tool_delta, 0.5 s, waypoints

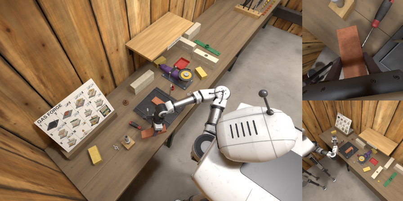R 2 1129 466, -21 96 -18, -18 14 97, 56. Base. Camera 1252, -1 85 53, 100 1 0

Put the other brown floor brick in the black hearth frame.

R411608480470506555487 B500500500
